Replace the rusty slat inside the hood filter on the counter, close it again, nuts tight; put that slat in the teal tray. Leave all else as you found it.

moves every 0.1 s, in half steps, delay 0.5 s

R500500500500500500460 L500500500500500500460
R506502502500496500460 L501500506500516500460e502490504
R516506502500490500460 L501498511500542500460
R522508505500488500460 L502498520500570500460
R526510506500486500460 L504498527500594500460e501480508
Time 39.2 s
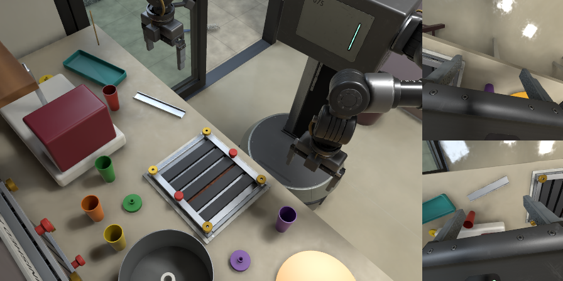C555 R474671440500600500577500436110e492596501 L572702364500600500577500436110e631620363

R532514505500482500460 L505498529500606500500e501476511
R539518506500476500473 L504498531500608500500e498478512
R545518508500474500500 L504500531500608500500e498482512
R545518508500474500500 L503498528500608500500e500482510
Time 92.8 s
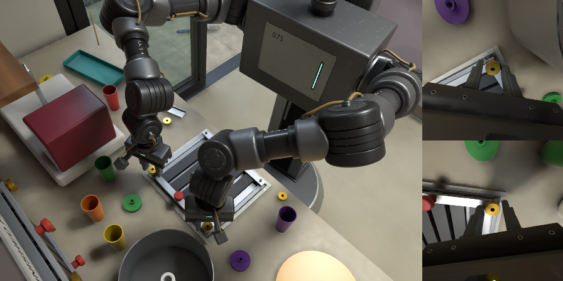C555 R467715373501600500416501555034e454626430 L505715332498600497400499508034e565620339

R500500503500618500500e500500500 L500500500498618496500e501500498
R500498500500616500500e500500500 L500498500498616496500e501502498
R501500498500616500500e501500498 L500500500498616496500e500500500
R500500500500616500500e501500498 L500500500498616496500e501500498
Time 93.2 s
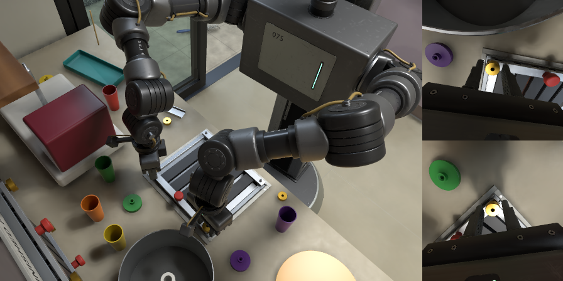C555 R467715373500600500488500599034e454626430 L505715332498600497442502582034e565620339

R500500500500616500500e500500500 L500500500498616496500e501500498
R500500500500616500500e500500500 L500500500498614496500e502498501
R500500500500618500500e500500500 L500500500498616496500e502498501
R502498501500618500500 L502500501498618496500
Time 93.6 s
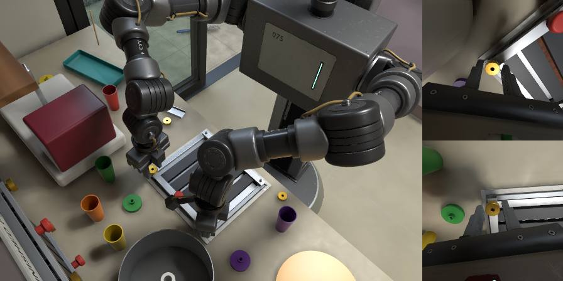C555 R467715373500600500569500572034e454626430 L505714332498600497527504596034e565620339

R502498501500608500500 L502500501498610496500
R500500500500566500500 L500498500498568499500
R499502502500524500500
R500500500500504500500
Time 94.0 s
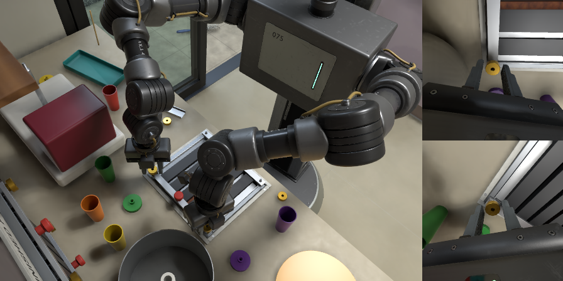C555 R467715373500600500600500492034e454626430 L505715332498600497591503541034e564620339

hold
R500498500500492500484e503494500 L500500500500492500484
R500498500500450500500e507484501 L499500502502452501500
R500500500500406500500 L499498502503408502500
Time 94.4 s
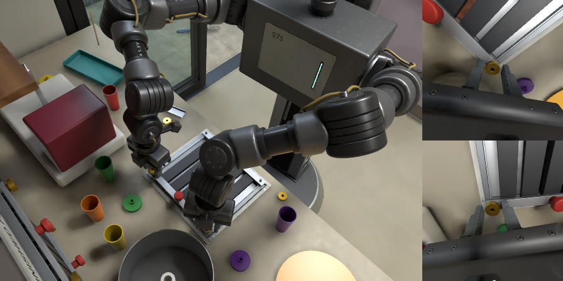C555 R467715373500600500576500435034e453629430 L505715332498600497598501478034e564617341

R500500500500388500500e510476500 L501500498502386504500
R500500500500382500500 L501500498502382504500
R500500500500384500493 L500500500502384504500
R500500500500382500504e514476498 L500500500502382504493
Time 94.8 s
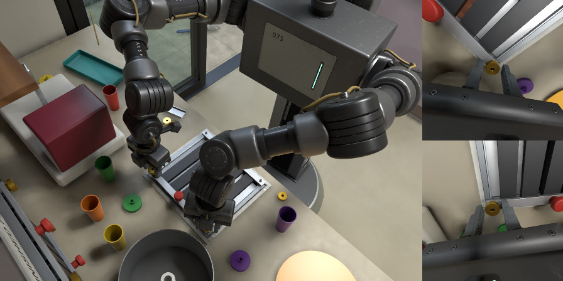C555 R467715373500600500580500440029e453629430 L505715332498600497599501485034e564617341

R500500500500384500500 L500500500502384504504
R500500500500382500500 L500500500502384504500
R500500500500382500500 L500500500502384504500e502510494
R500500500500384500500e507490498 L500500500502384504500e503498500
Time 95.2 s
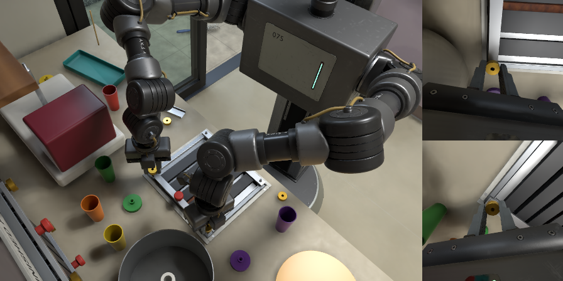C555 R467715373500600500598500520024e455624430 L505714332498600497577503564025e565622337

R500500500500384500500e498504499 L500500500502382504500e501498498
R500500500500384500500 L500500500502382504500e500498500
R500500500500382500500e500502500 L500500500502382504500e501500498
R500500500500384500500 L500500500503384505500e501502498
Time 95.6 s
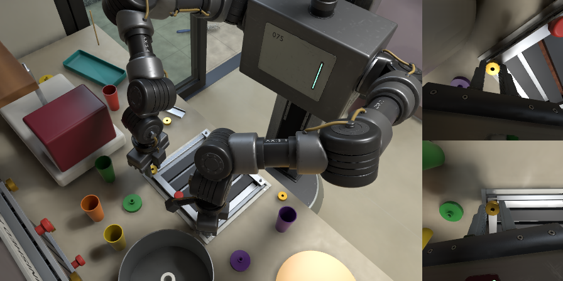C555 R467715373500600500547500588024e458619430 L505714332499600497500503600024e565628334

R500500500500382500500e500500500 L500500500503382505500e503498500
R500500500500382500500e497504500 L500500500502382504500e502500497
R500500500500384500500 L500500500502384504500e502502497
R500500500500384500500e500502500 L500500500501384506500e504496498
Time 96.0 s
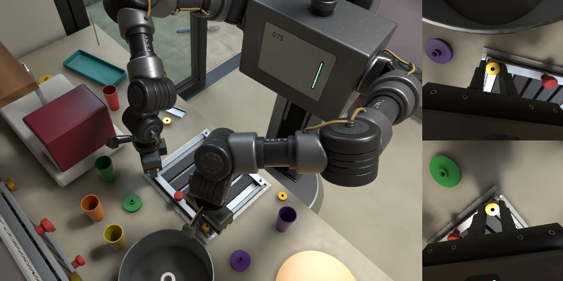C555 R467714373500600500462500592024e459618430 L505714332499600497423501563024e565628334

R501500498500384500500 L500500500501386506500e505500497
R500500500500384500500e497504500 L500500500502384504500e504502495
R500500500500382500500e494506501 L500500500501382506500e502502497
R500500500500382500500e499502502 L500500500501382506500e504500498
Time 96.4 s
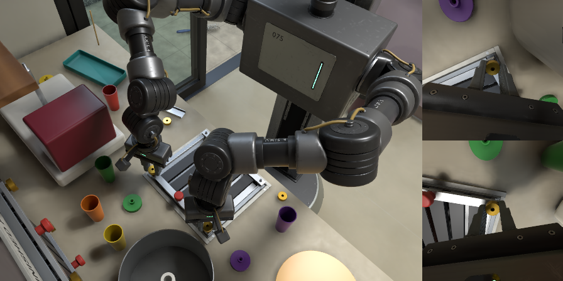C555 R467714373500600500404500529024e459618430 L505714332499600497402499479024e565628334

R500500500500384500500e500502500 L500500500502384504500e503498500
R500500500500382500500 L500500500502382504500e500500500
R500500500500382500500 L500500500502382504500e502502497
R500500500500400500510 L500500500502400504510
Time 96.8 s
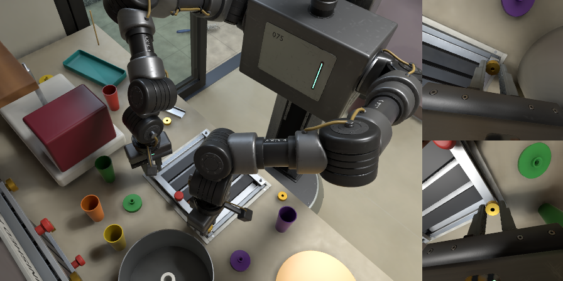C555 R467714373500600500417500445024e459618430 L505714332499600497453497412024e565628334

R500500500500480500500 L500500500500480503500
R500500500500568500500 L500500500500568500500e503482505
R500500500500610500500 L500498500500610497500
R500500500500616500500 L499498502498616496500
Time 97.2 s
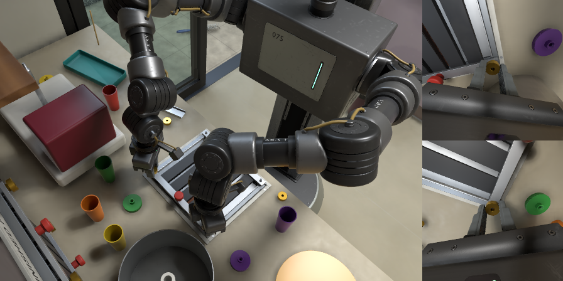C555 R467714373500600500490500400024e459617430 L505714332499600497539497408024e565628334

R500500500500616500500 L499498502497616498500
R500500500500616500500 L500500500498616496500e496472518
R502500501500616500500 L501500498498616496500
R500500500500616500500 L500498500498616496500e498486509
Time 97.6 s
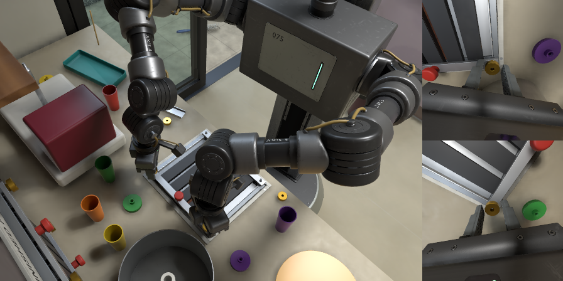C555 R467715373500600500485500401034e460617429 L505715332498600497533498406034e566627334

R500500500500618500500 L500498503498618496500e500500500
R500500500500616500500e497506500 L500500500497616498500e501502498
R502500501500618500500 L501502498497618498500e502498501
R503498500500616500500e501498498 L500500500498616496500e502498501
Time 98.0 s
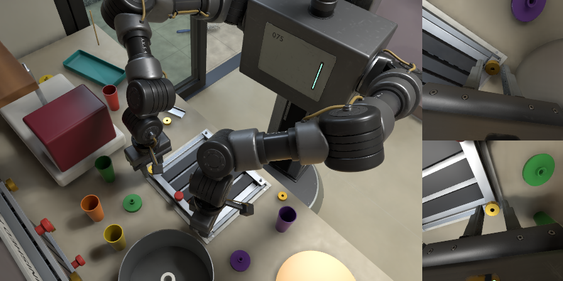C555 R467714373500600500414500449034e456622430 L505714332499600497449497414034e565622338

R500500500500618500500e501498498 L499498502498616496500e498502499
R500500500500616500500e502498497 L500500500498616496500
R500502500500616500500e500502500 L501500498498616496500e502498501
R500498500500616500500e503496500 L500498500498616496500e504504495
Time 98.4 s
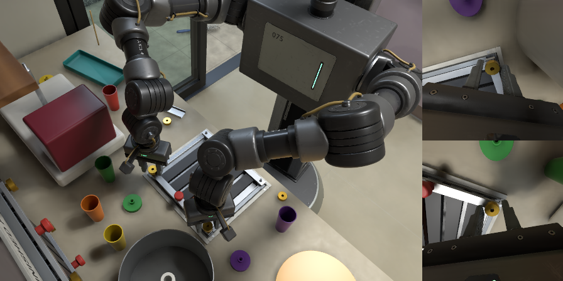C555 R466715373500600500406500534034e454626430 L505714332498600497401498485034e565620339

R502498501500614500500 L500500500500614497500e502502497
R502500501500616500500e501498498 L500500500498618496500e500496503
R500502500501616498500 L500500500497616498500e500500500
R500498500500618500500e504496498 L500500500497618498500e501504496
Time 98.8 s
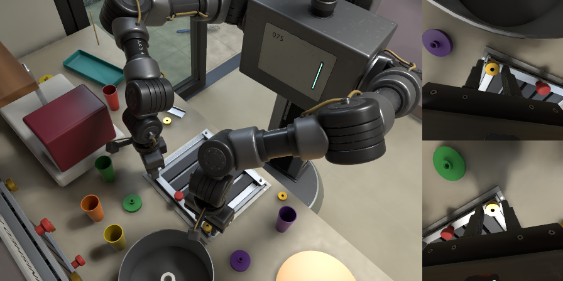C555 R467715373500600500467500595034e454626430 L505714332499600497427501568034e564619339

R500500500500616500500e501498498 L500500500498614496500e502502497
R500498500500616500500e501496498 L502500501498616496500e499498502
R500500500501618498500e500504500 L502500501498618496500e500500500
R500500500500616500500e501500498 L500500500498616496500
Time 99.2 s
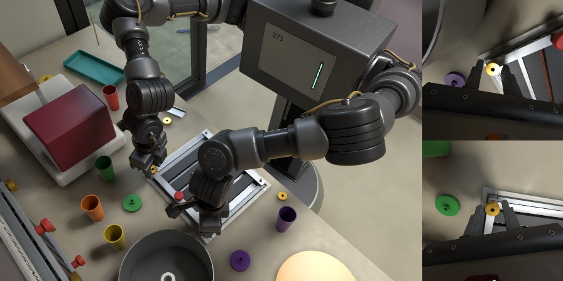C555 R467715373500600500552500586034e454626430 L505714332498600497506503600034e564620339

R502500501500618500500 L500500500498616496500
R502498501500600500484e494510501 L500498500500600497484
R499500502500518500500 L502498501500520500500
R500500500500430500500 L500498500500432503500
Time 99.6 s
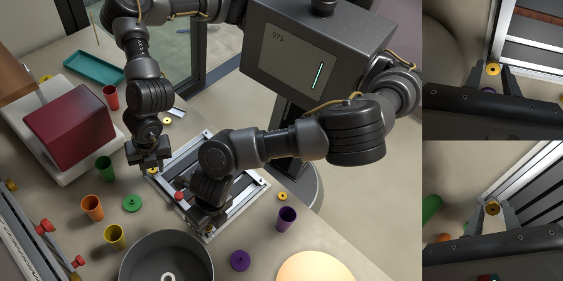C555 R467714373500600500599500514034e454626430 L505714332498600497580503559034e565620339

R500500500500392500500e511478499 L500500500502390504500
R500500500500382500500 L499500502502380504500
R500500500500382500493 L499500502503382505493
R500500500500384500504e514476498 L499500502502384507504
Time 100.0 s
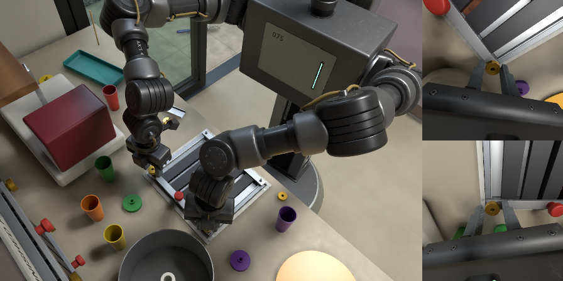C555 R467714373500600500583500444032e454628430 L505714332498600497599501490025e564617341

R500500500500384500500 L497500500501384506500
R500500500500384500500 L497500500501384506500
R500500500500382500500 L497498500501382506500e504520488
R500500500500384500500e504494501 L497498500501384506500e505508494
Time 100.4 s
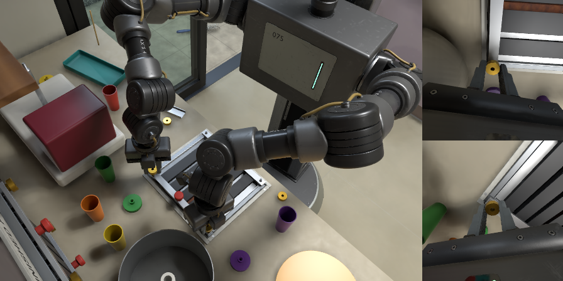C555 R467714373500600500598500520024e455624430 L505714332499600497577503564024e564621339

R500500500500382500500e496504502 L498500499501384506500e504498498
R500500500500382500500e496504502 L498500499502384504500e504498498
R500500500500384500500 L498500499502384504500e501502498
R500500500500382500500e499502502 L498500499503382505500e502500497
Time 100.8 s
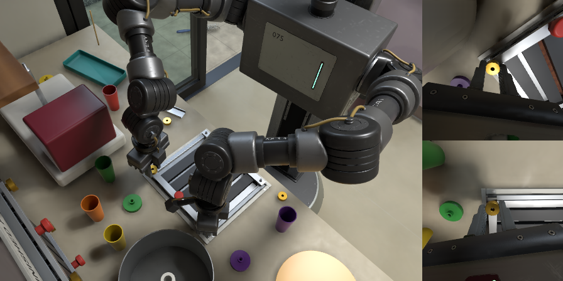C555 R467714373500600500547500588024e458619430 L505714332499600497499503600024e565627335

R500500500500384500500 L498500499502382507500e504502495
R500500500500384500500e499502502 L498500499501382506500e502498497
R500500500500384500500 L500500500501384506500e501500498
R500500500501382498500e500502500 L500500500502384504500e502500497
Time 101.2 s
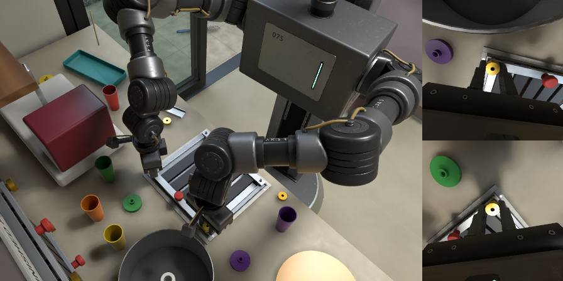C555 R467714373500600500462500592024e459618430 L505714332499600497423501564024e565628334

R501500498500382500500e497506500 L500500500503382505500e502498497
R501500498498386499500e499502502 L500500500502384507500e505500494
R500498500500382500500e499500502 L500498500502382504500e501500498
R500496500500382500500 L500496500503384502500e499492504
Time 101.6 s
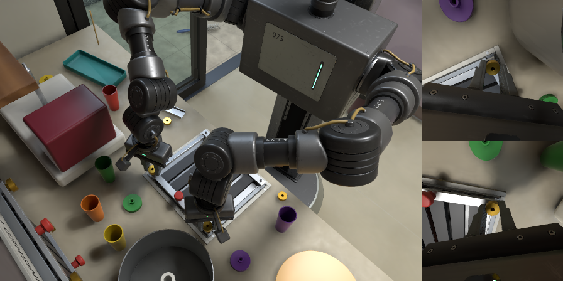C555 R467714373500600500404500530024e459618430 L505714332499600497402498481024e565628334

R500496500500384500500e499500502 L500496500502384504500
R500494500500384500500 L500494500502384504500e501500498
R500496500500384500500 L500496500502382504500
R501496498500392500500 L500496500502392504500e500506497
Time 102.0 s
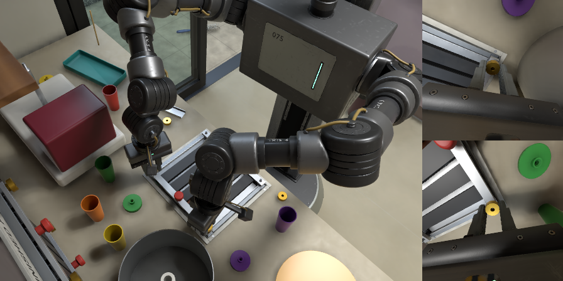C555 R467714373500600500417500444024e459618430 L505714332498600497453496412024e566628334

R501498498500434500500 L500498500502434501500
R500498500500476500500 L500496500500476500500
R500498500
hold
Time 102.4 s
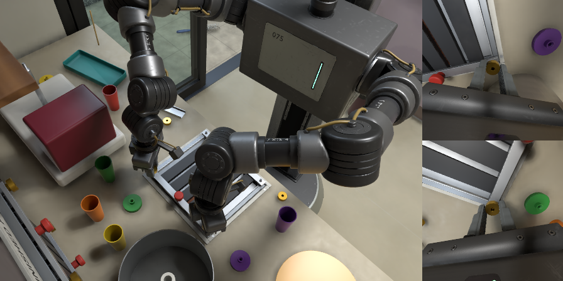C555 R467713373500600500491500400024e459617430 L505713332498600497539498408024e566627334

R502498501 L503498500502502501500
R499492504500506500500 L506486499500516500500
R495484509500512500500 L510474500498536499500
R494480511500514500500 L517478501500566497500
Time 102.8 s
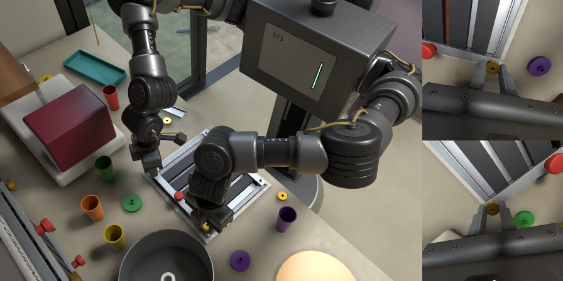C555 R467713373500600500531500405024e462614429 L505713332498600497573499431024e565628334

R493482512500516500500 L523492500501590496500e518472499
R490490520500530500500 L525500497501602496500e520468500
R483496528500544500500 L525500497500604497500e521470499
R481500534501548498500e468512531 L526498500500602497500e521474499
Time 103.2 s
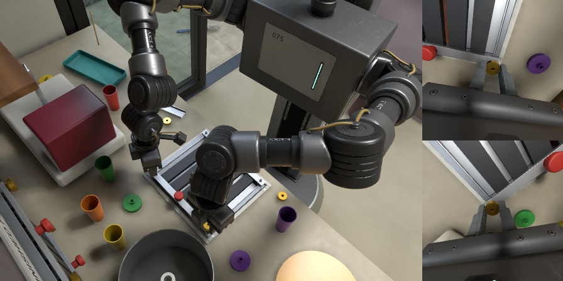C555 R466712373500600500528500404024e462613430 L506711332498600497566499425024e566627334

R480500535501550498500e460522535 L526498500500604497500e520474500
R480500535500552500500e463520534 L527498498500606497500e519474502
R480500535500552500500 L527500498500606497500e519476502
R481498534500550500500 L527500498501604498500e522488495
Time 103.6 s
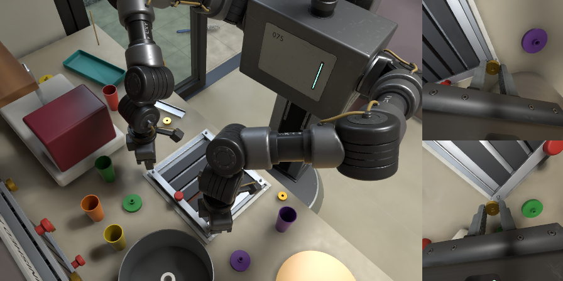C555 R464709377500600500509500400024e460612434 L511709332499600498504498400024e570621334

R481500534502548501500 L527500498501604498500e522490492
R483512528502542501500 L525498497500602500500e521496489
R486524524500536500500 L525498497498604499500e520496490
R488530521500532500500 L526500500500604497500e520500488
